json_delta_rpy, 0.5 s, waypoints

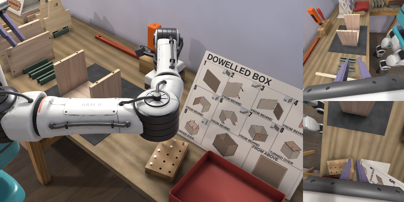R 475 -372 121, 0 0 -100, 99 -12 0, 18. L 453 266 184, 8 -63 -77, -99 -13 0, 34. Base. Camera -192 -743 812, 65 40 -65, 54 -84 1

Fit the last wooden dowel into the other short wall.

{"right": {"position": {"x": -11.2, "y": -88.1, "z": -46.0}, "rotation": {"roll": -0.2, "pitch": -0.1, "yaw": 0.0}}, "left": {"position": {"x": 0.1, "y": 0.0, "z": -0.1}, "rotation": {"roll": 0.1, "pitch": 0.0, "yaw": 0.0}}, "base": {"forward": -0.1, "left": 0.0, "turn_left": 0.0}}
